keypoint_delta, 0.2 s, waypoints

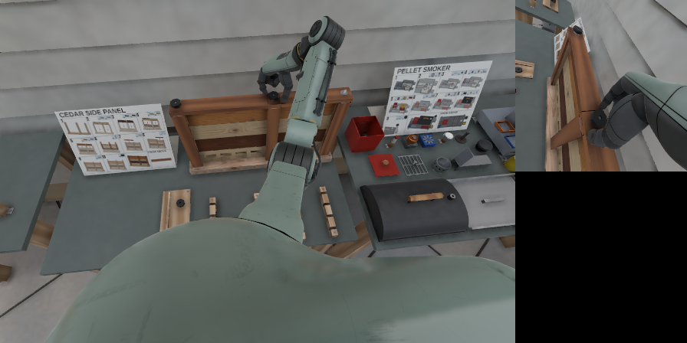R 55 596 649, -1 100 0, -86 0 52, 31, tips 19 22 148, 20 90 150, 8 53 90, -13 49 79. Base. Head -24 60. Camera 1688, 0 87 50, 100 0 0

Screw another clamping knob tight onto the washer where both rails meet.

R499499500500501510502501493t500500500i500500500m500500500r500500500 B500500500
